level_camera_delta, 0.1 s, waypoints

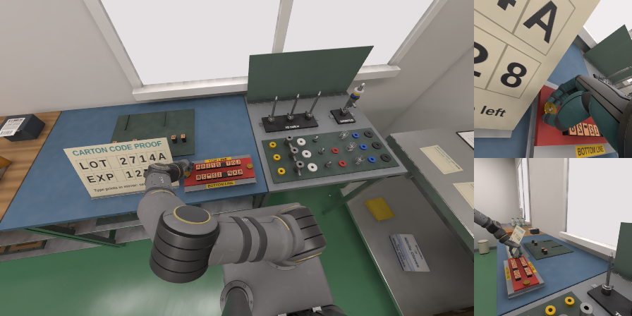R -213 661 344, -1 100 0, 35 0 94, 17, tips 9 25 103, 17 53 104, 3 55 104. Base. Head -9 57. Camera 705, 0 84 54, 100 0 0

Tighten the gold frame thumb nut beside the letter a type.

R505501500500501500486t500499500i500500500m500501500 B500499500 E499499
